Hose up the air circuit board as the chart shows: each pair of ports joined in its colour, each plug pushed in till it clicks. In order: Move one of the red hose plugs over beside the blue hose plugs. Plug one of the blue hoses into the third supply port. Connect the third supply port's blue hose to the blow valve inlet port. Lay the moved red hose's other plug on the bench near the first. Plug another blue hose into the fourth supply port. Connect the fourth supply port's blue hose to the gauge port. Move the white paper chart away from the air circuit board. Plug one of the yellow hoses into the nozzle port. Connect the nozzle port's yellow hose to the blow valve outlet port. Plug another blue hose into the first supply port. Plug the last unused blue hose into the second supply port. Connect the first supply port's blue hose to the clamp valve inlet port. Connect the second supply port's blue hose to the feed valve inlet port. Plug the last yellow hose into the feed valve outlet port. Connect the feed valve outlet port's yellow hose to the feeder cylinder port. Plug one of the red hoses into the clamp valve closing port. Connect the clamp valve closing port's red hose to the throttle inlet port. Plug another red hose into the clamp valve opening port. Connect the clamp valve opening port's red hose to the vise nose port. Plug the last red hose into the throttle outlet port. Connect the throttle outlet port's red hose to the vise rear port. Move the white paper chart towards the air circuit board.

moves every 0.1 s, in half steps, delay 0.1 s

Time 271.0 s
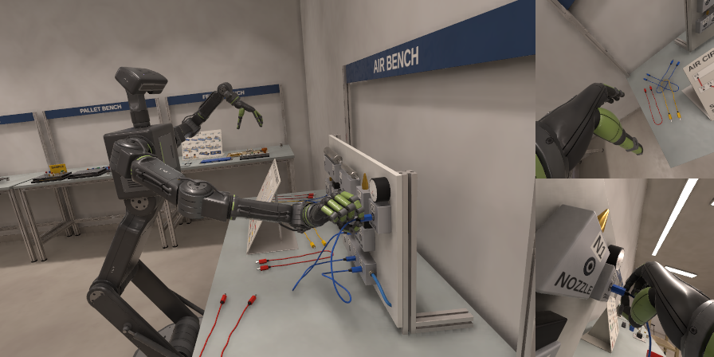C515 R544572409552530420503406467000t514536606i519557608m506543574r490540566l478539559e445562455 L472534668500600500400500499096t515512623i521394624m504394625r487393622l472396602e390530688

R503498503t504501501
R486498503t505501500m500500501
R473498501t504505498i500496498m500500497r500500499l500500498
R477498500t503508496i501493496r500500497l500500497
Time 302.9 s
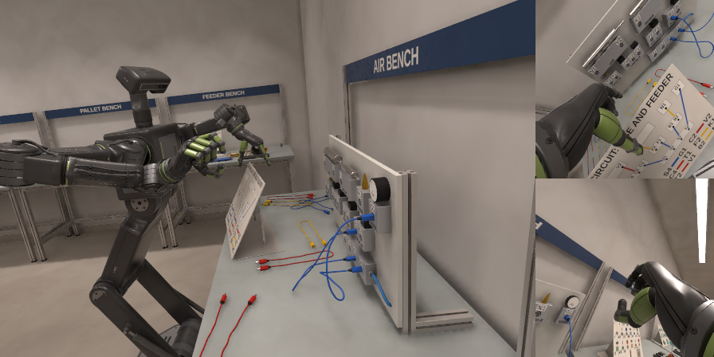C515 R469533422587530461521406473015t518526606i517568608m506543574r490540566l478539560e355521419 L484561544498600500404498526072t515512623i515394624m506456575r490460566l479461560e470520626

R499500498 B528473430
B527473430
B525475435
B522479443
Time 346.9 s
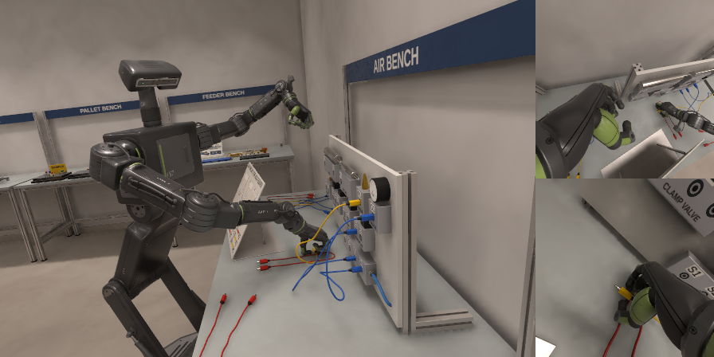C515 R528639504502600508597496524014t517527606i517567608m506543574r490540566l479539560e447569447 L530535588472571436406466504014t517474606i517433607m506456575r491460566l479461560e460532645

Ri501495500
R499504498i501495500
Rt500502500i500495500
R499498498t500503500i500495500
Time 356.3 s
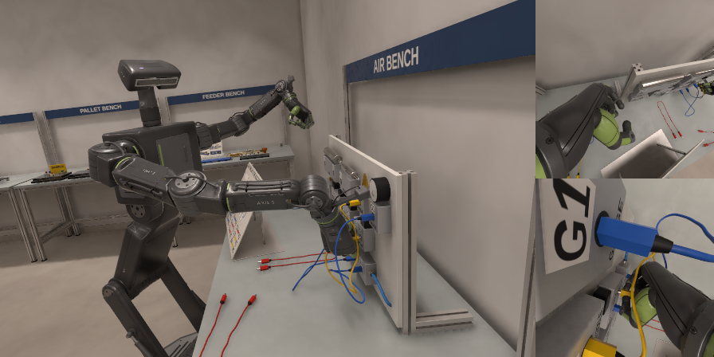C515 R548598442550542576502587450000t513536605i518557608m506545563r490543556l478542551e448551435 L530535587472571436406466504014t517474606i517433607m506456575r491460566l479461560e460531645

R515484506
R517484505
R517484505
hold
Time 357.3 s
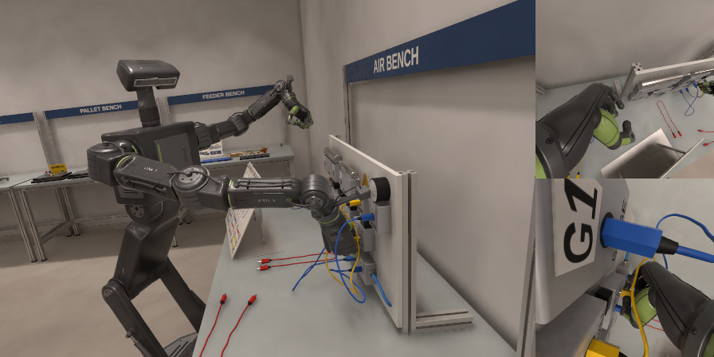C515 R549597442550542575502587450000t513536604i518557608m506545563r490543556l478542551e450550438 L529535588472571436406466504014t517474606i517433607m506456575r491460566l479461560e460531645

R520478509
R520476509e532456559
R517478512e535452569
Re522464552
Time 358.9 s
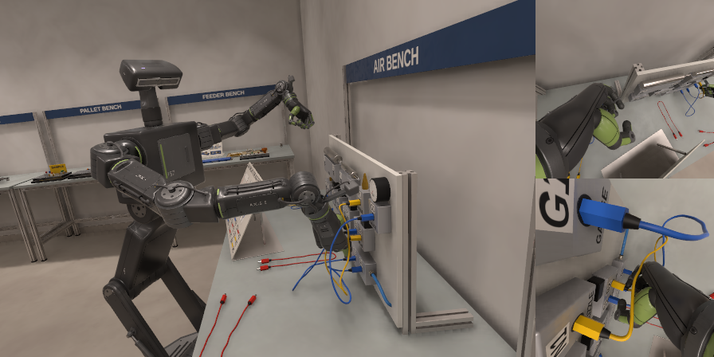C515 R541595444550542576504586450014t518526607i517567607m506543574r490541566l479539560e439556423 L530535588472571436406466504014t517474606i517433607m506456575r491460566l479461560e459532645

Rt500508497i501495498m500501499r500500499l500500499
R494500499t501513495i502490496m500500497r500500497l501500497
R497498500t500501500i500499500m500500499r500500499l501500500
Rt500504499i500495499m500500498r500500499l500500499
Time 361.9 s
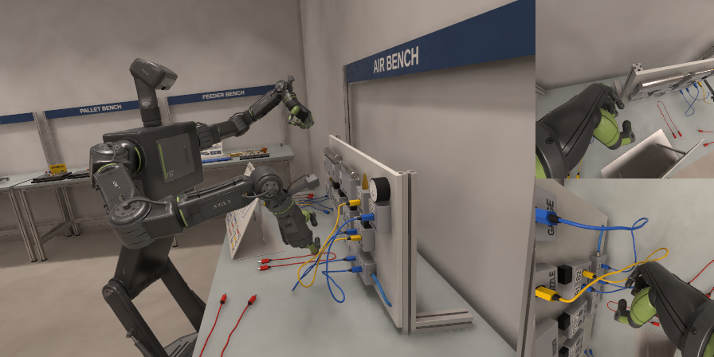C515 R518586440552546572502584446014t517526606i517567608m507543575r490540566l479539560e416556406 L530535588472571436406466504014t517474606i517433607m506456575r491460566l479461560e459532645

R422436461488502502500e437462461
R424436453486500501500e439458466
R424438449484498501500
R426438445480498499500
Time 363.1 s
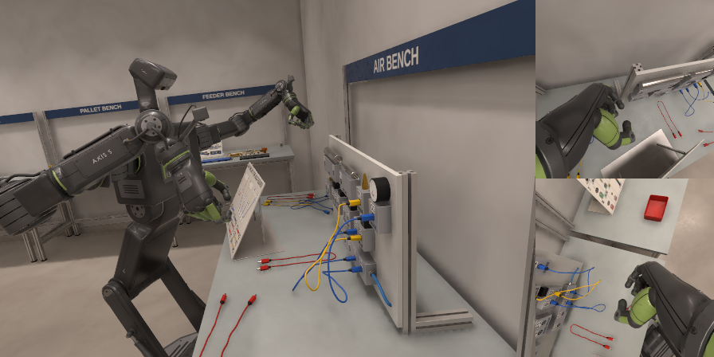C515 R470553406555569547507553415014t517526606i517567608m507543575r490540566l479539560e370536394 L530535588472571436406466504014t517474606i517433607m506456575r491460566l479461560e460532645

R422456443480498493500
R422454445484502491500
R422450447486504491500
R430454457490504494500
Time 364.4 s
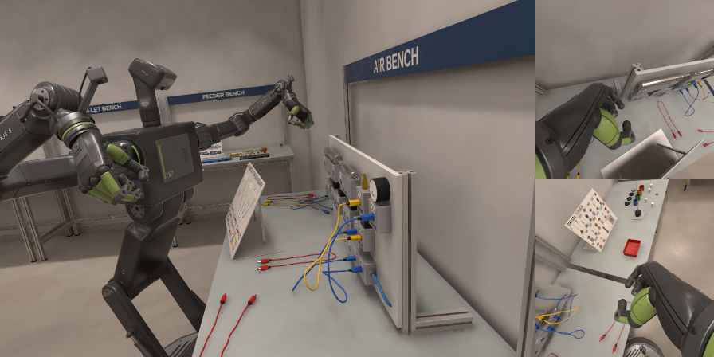C515 R442534385563571530507533406014t517526606i517567608m507543575r490540566l479539560e343529404 L530535588472571436406466504014t517474606i517433607m506456575r491460566l479461560e460532645

R500500500
hold
hold
R500500500
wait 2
B502504500
B508515500
B515528500
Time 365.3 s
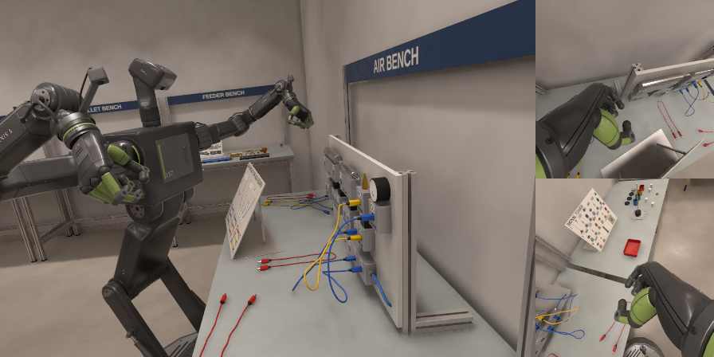C515 R442535386563571530507534406014t517526606i517567608m507543575r490540566l479539560e345529405 L530534588472572436406466504014t517474606i517433607m506456575r491460566l479461560e462532647

B520538499
B521540499
B518534500
B510520500
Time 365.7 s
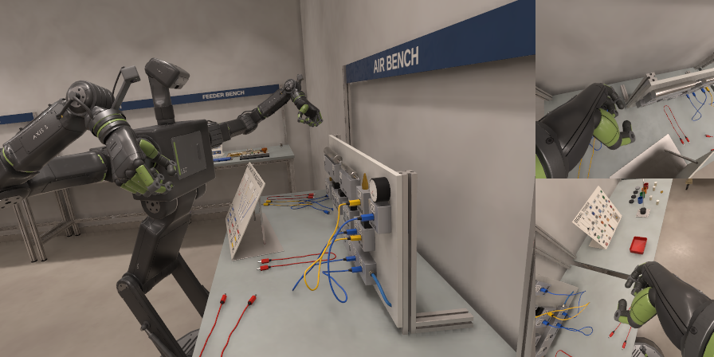C515 R458534398563572530507533406014t517526606i517567608m507543575r490540566l479539560e359529416 L546536600471571436406466504014t517474606i517433607m506456575r491460566l479461560e476532657

hold
hold
hold
hold
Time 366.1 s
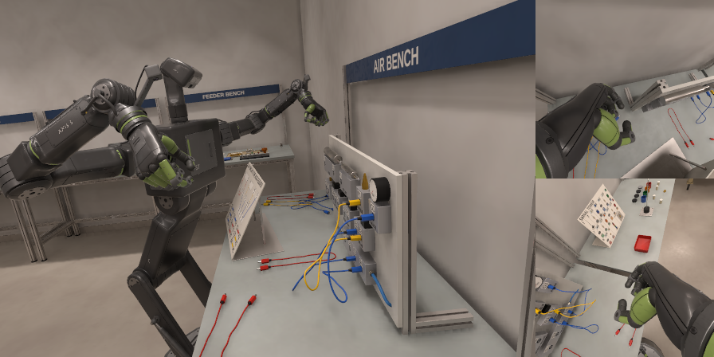C515 R457535398563571530507534406014t517526606i517567608m507543575r490540566l479539560e359529418 L546534600472572436406467504014t517474606i517433607m506456575r491460566l479461560e477532659

hold
hold
hold
hold
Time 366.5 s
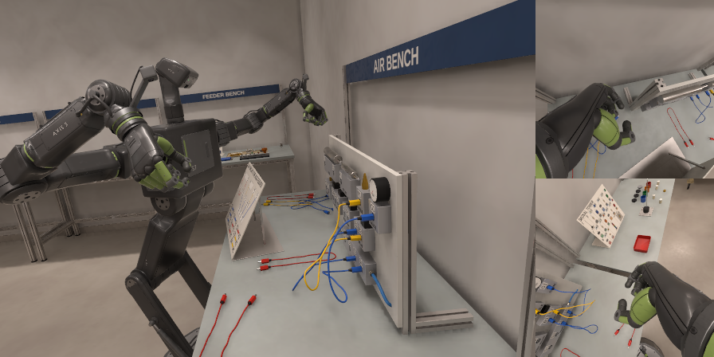C515 R460534399563572530507533406014t517526606i517567608m507543575r490540566l479539560e360529417 L548535601471571436406466504014t517474606i517433607m506456575r491460566l479461560e477532658

hold
hold
L488510510504490498500t500501500i500499500
L475526523510478496500
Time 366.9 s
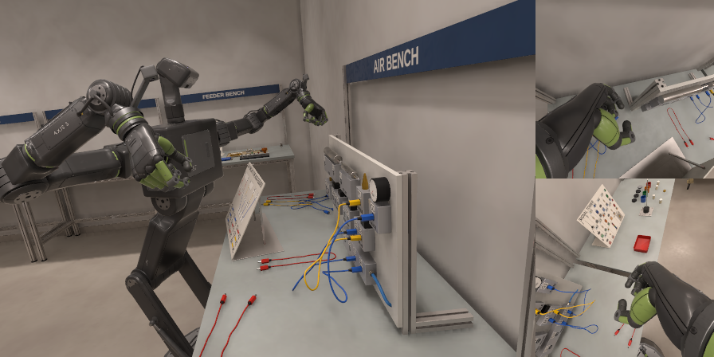C515 R459534399563571530507533406014t517526606i517567608m507543575r490540566l479539560e360529417 L547535601472572436406466503014t517474606i517433607m506456575r491460566l479461560e476532659

L458548540514468497500
L446566552516462495500
L444578558516462495500
Re500498500 L450582556514464497500e393510516
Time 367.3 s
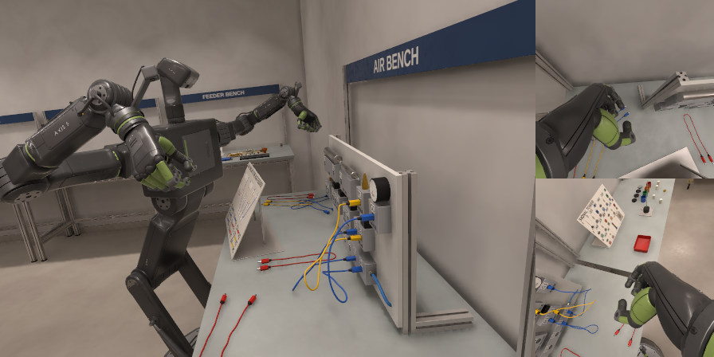C515 R459534399563571530507533406014t517526606i517567608m507543575r490540566l479539560e360529417 L539547610490579439407471477015t517475606i517432607m506456575r491460566l479461560e455534666

L460586555514464499500e404508506
L468588555514462499500e416500503
L476592555514462497500e432496499
R502498500 L484592553514462497500e452496498
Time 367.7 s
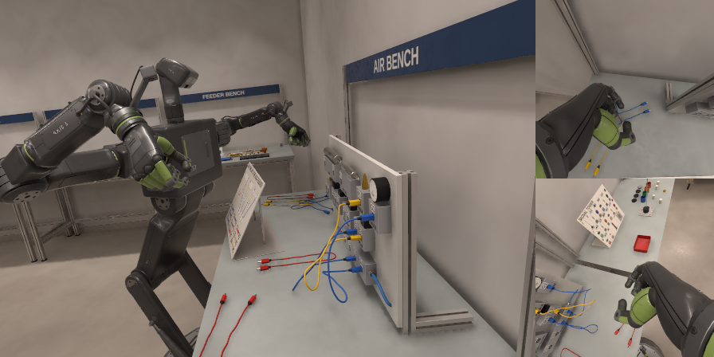C515 R459535399563571530507533406014t517526606i517567608m507543575r490540566l479539560e360530417 L531566623508585447417476449016t517475606i517432607m506456575r491460566l479461560e436535666

L496592552516462499500e480494499
L508596550516460501500e508496502
Re500502498 L520596549518458501500e538502503
Re498500500 L532592545520456503500e566506505
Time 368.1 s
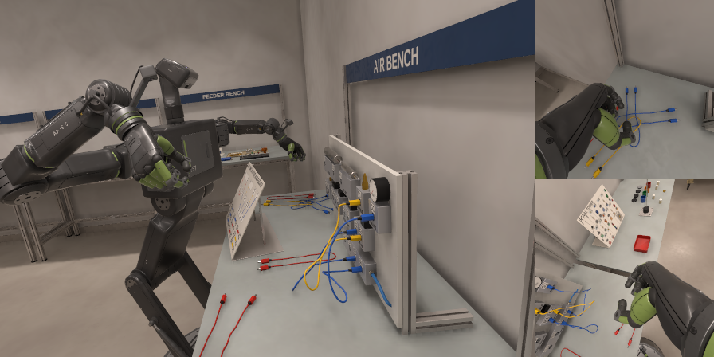C515 R458534399563571530507533406014t517526606i517567608m507543575r490540566l479539560e360530417 L532587634522589461436483425016t517475606i517432607m506456575r491460566l479461560e436534666

Re498500500 L544588542522454505500e598506500
L555588540524454509500e625508489
L563584538524452513500
L569580535521450517500
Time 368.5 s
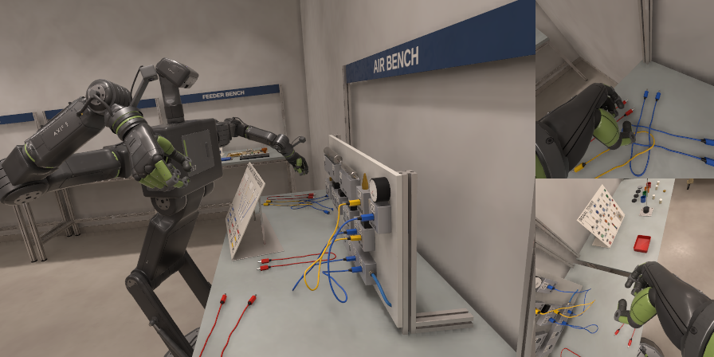C515 R459534399563571530507533406014t517526606i517567608m507543575r490540566l479539560e360529417 L541607644526595483464493407016t517475606i517432607m506456575r491460566l479461560e461535664

L569578529521448521500
L567572523519452523500
L554560514513460521500
L538546507507470516500
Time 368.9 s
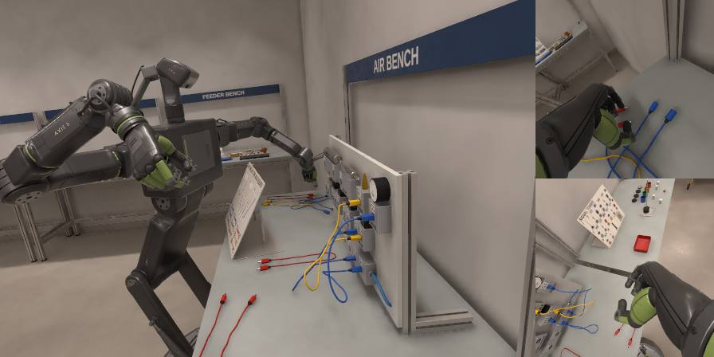C515 R459534399563571530507533406014t517526606i517567608m507543575r490540566l479539560e360529417 L555624651514599503499503400016t517475606i517432607m506456575r491460566l479461560e491538650

L518532505506480510500
L506524500504488506500
L502514500
hold
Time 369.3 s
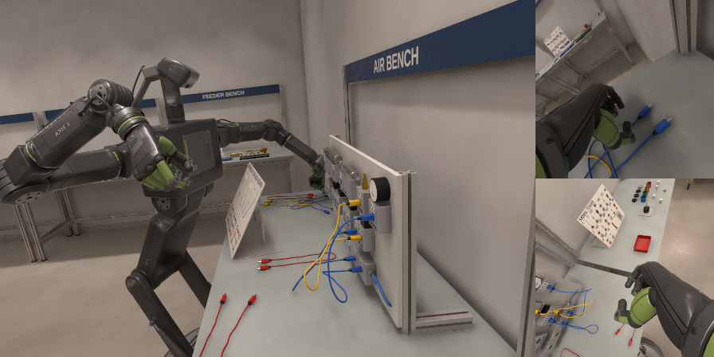C515 R459534399563571530507533406014t517526606i517567608m507543575r490540566l479539560e360529417 L559631652506600507512506401016t517475606i517432607m506456575r491460566l479461560e499542642

L500500500
hold
L498498500
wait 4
L500498502
hold
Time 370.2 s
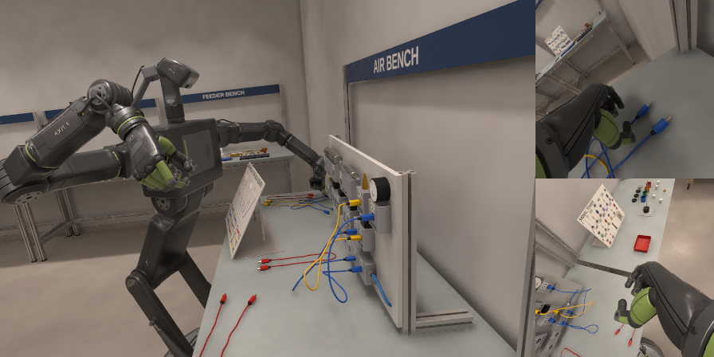C515 R459534399563571530507533406014t517526606i517567608m507543575r490540566l479539560e360529417 L559632652506600507512506401016t517475606i517432607m506456575r491460566l479461560e499542642

L500498502
hold
hold
hold
L506514496498498500500
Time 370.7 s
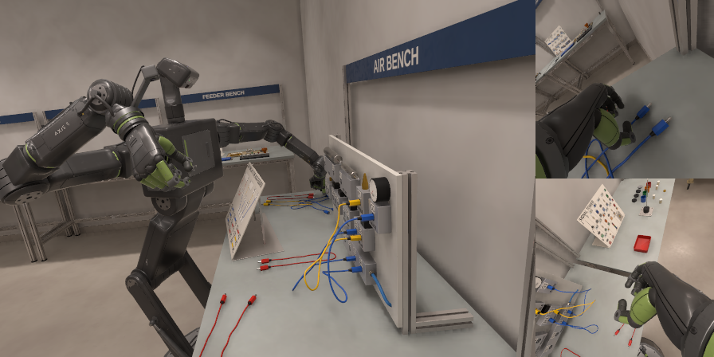C515 R459534399563571530507533406014t517526606i517567608m507543575r490540566l479539560e360529417 L559632652506600507512506401016t517475606i517432607m506456575r491460566l479461560e499542642

L514528493496494500500
L516528495496494500500
L514518501496496500500
L518510509
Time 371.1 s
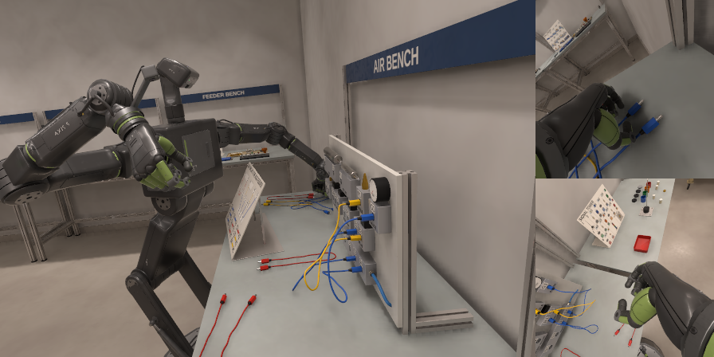C515 R459534399563571530507534406014t517526606i517567608m507543575r490540566l479539560e360529417 L563637651506600504516503401016t517475606i517432607m506456575r491460566l479461560e503546637

L524504513
L520506511
L510508506t500501501
L502508502
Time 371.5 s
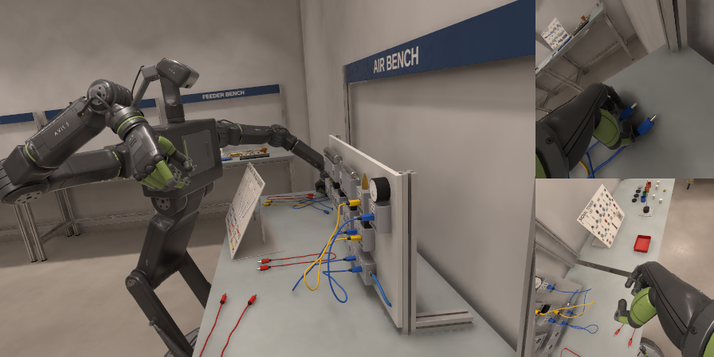C515 R459534399563571530507534406014t517526606i517567608m507543575r490540566l479539560e360529417 L567639653506600504516503401016t516475606i517432607m506456575r491460566l479461560e505548634

hold
hold
hold
Lt501496501i500505500
hold
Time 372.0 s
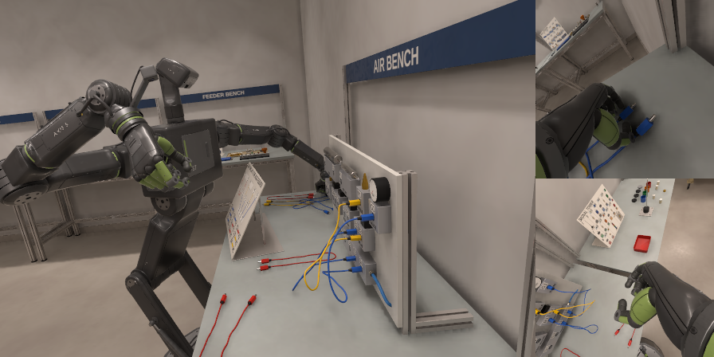C515 R459534399563571530507534406014t517526606i517567608m507543575r490540566l479539560e360529417 L567639653506600503516502401015t516475606i517432608m506456575r491460566l479461560e505548634

hold
Lt502496500i501505500
Li501505500
Lt501501500i501505500
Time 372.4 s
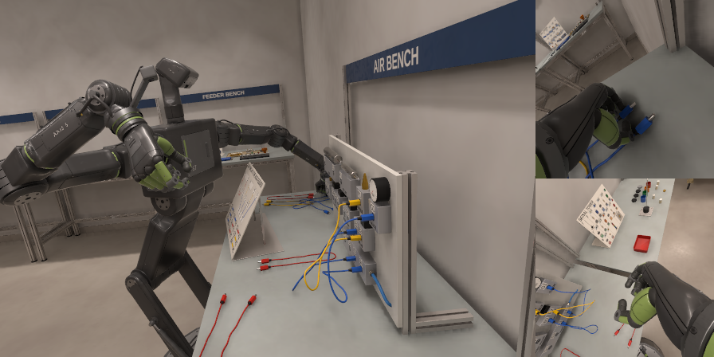C515 R459535399563571530507534406014t517526606i517567608m507543575r490540566l479539560e360529417 L567639652506600503516502401009t516472606i518438608m506456575r491460566l479461560e505548634

Li500505500
Li500505500
Li500505500
Lt501501501i501505500
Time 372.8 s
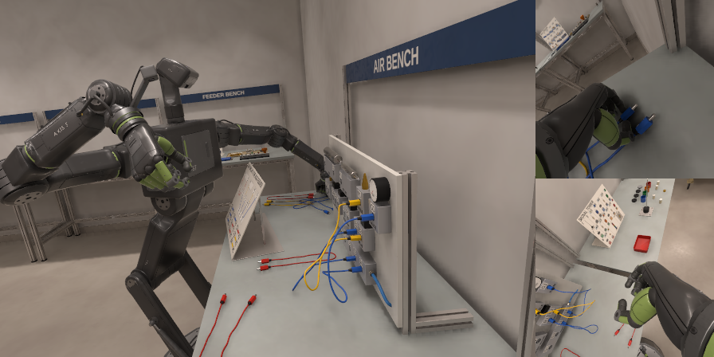C515 R459534399563571530507534406014t517526606i517567608m507543575r490540566l479539560e360529417 L567639653506600503516502401008t516473606i518443608m506456574r491460566l479461560e505548634

Lt501496499i501504498m500500499r500500499
Lt502486496i502511493m500500497r500500497l500500498
Lt503478491i504517487
Lt503477489i503520485m500500497r500500497l501500497
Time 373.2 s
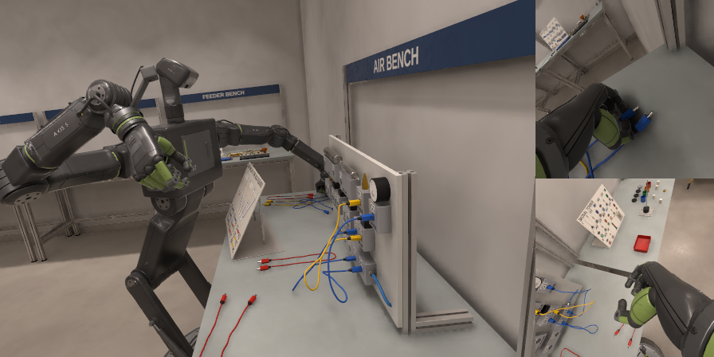C515 R459535399563571530507534406014t517526606i517567608m507543575r490540566l479539560e360529417 L567639652506600503516502401002t516469606i522446607m506456572r491460564l479461558e505548634

L498502506t504479488m500500497r500500497l501499497
L496496506t504479488i504521486m500500497
L496488504t504479487m500500497r499500497l500500498
L498480502t504479486i505523484m500500497r499500497l500500498
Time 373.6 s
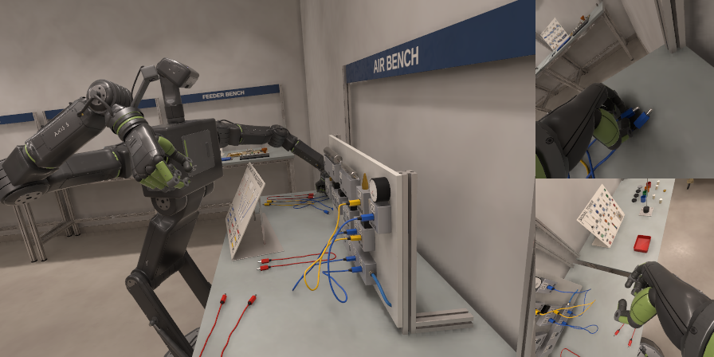C515 R459534399563571530507534406014t517526606i517567608m507543575r490540566l479539560e360529417 L567638653506600504516503401001t516467607i519445608m506456569r490460561l479460555e505548634

L498472500
L498468500t504478485m500500497r500499497l500499498
L498474500
L500486500m500500497l500499498
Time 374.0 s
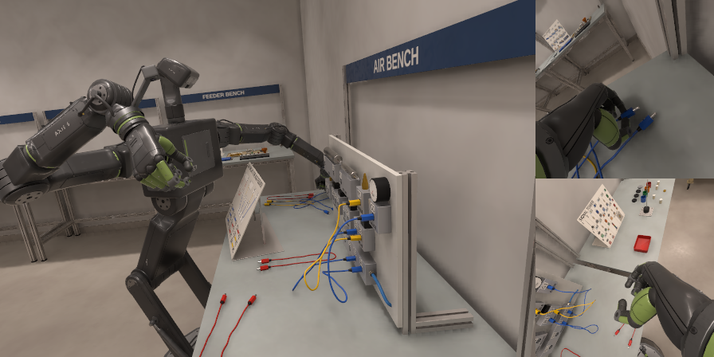C515 R459534399563571530507533406014t517526606i517567608m507543575r490540566l479539560e361529417 L567632653506600504516503401001t516466607i519445608m506456565r490459558l479459553e504545637

hold
Lm500499498r500499499
L498498500
L490488496498498500500t504482488i505520486r500499499l500499499
L476474491492498498500t503485491i504518489r500499499
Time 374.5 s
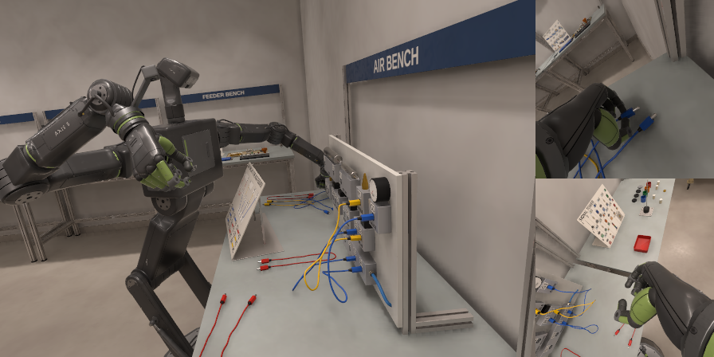C515 R459534399563571530507533406014t517526606i517567608m507543575r490540566l479539560e360529417 L567632653506600504516503401001t516466607i519445608m506455563r490458557l478459552e503544637

L457462480486498497500t503488492i503516491
L431456465480500499500t503489493i503514492r499499499
L416458455474500501500t503490494i503513493
L412462449472500501500t502491494
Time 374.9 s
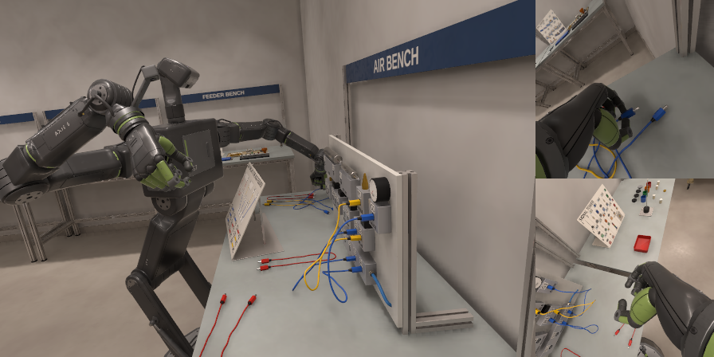C515 R459534399563571530507533406014t517526606i517567608m507543575r490540566l479539560e360529417 L556624647507599493517492402002t517467607i519445609m506455563r490457556l478458551e491538650

L414468443472500503500i503512494
L416472437472500505500t501491494i502511494
L418474433472500507500t501492495
L423474429472500507500
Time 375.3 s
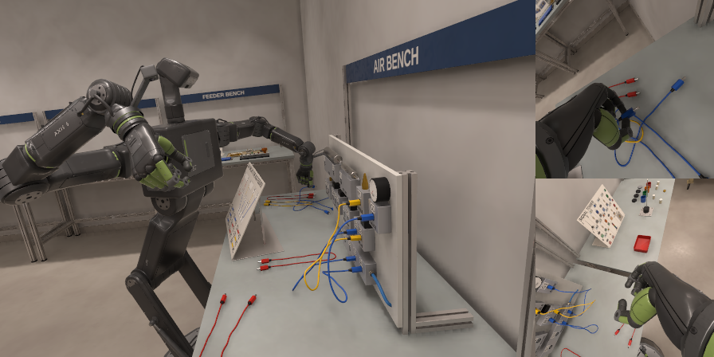C515 R459534399563571530507533406014t517526606i517567608m507543575r490540566l479539560e360529417 L538618634506596473517472405002t516467608i520445609m506455563r489457556l478458551e477536659

L425476427472500509500
L429478423472500509500t503493495i497510495e463502513
Re498496502 L433480417472500509500t504493495e474504507
L439482414474498509500e484504505
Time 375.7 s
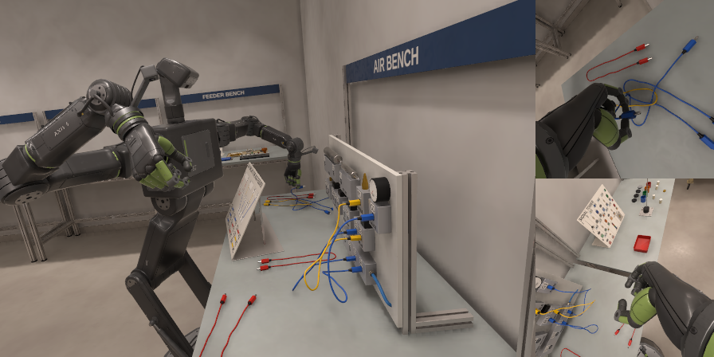C515 R459534399563571530507533406014t517526606i517567608m507543575r490540566l479539560e361530417 L522613617501589454519455413001t515467607i523446609m506455563r489457556l478458551e469536662

L445484410474498509500e498502500
L451488408474498509500
L458488404474496509500
L464490401476496509500
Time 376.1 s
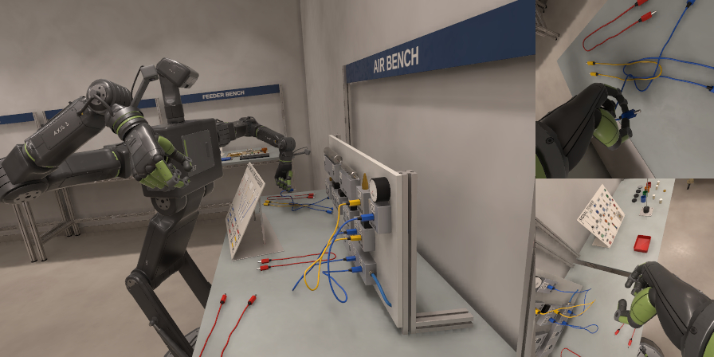C515 R459534399563571530507533406014t517526606i517567608m507543575r490540566l479539560e360529417 L511609597497579439523441423001t516467607i523445609m506455563r489457556l478458551e471536661

L472492399478496507500
L480494397478496505500
L486496395478494503500t504493495
L492498396480494503500
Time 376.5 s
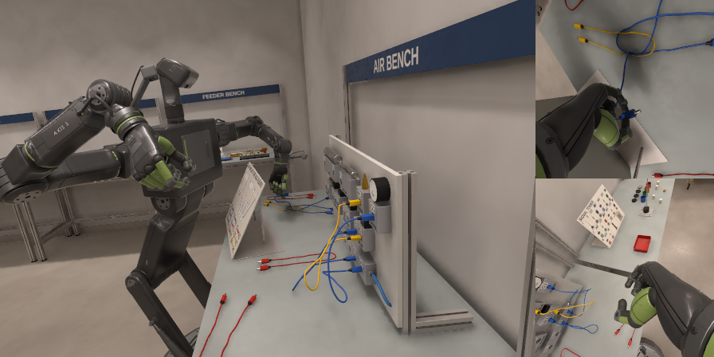C515 R459534399563571530507533406014t517526606i517567608m507543575r490540566l479539560e360529417 L505607575496568427528430434001t516467607i523445609m506455563r489457556l478458551e483536656

L498500394482494501500
L506502394482492499500e578500439
L512504394482492497500
L518506397484492493500
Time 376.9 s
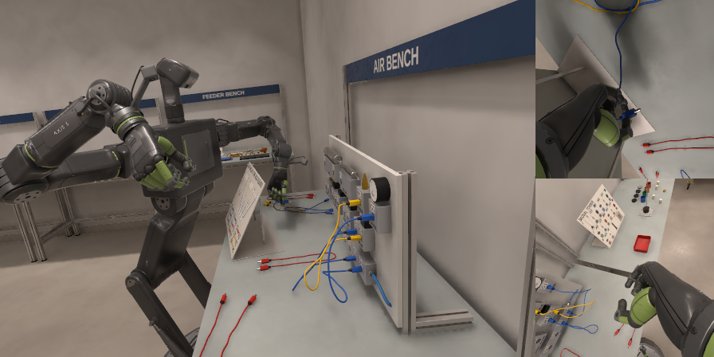C515 R459534399563571530507533406014t517526606i517567608m507543575r490540566l479539560e360529417 L505607551500557418532422446002t517467607i523445610m506455563r489457556l478458551e499536643

L520508397486492491500
L524510397488492492500
L528512399488490490500
L532512399489490486500
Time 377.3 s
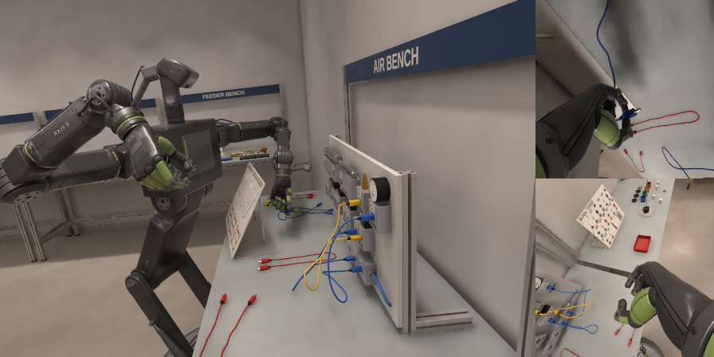C515 R459534399563571530507533406014t517526606i517567608m507543575r490540566l479539560e360529417 L510609528507549413530416455002t517467607i523445610m506455563r489457556l478458551e512540626

L536514401491490484500e540520405
L538514401493488482500e534522403
L540518401495486482500e526528399
L542518404495486480500e518530403
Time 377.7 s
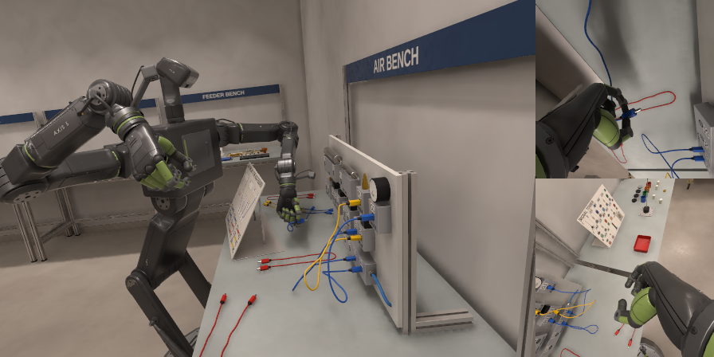C515 R459535399563571530507534406014t517526606i517567608m507543575r490540566l479539560e360529417 L518612506519542412524411462002t517467607i523445610m506455563r489457556l478458551e519545605

L546518406497486478500
L548518408499484476500
L550520408501482474500
L554520408503482472500
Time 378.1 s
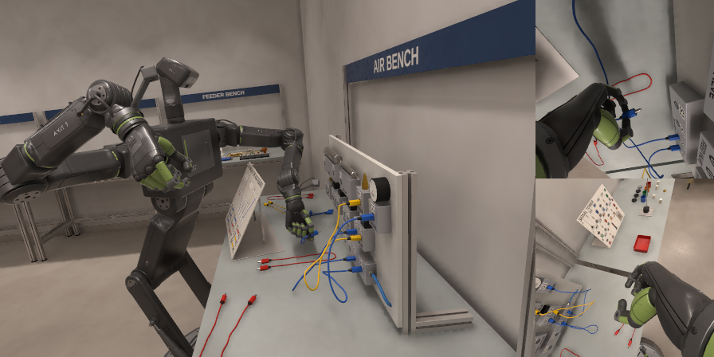C515 R459535399563571530507534406014t517526606i517567608m507543575r490540566l479539560e360529417 L528616486535537414514407466002t517467607i523445610m506455563r489457556l478458551e520552584

L551520418503482472500e480526395
L546516436503484476500e479516415
L538510455501488482500
L531504475498494488500
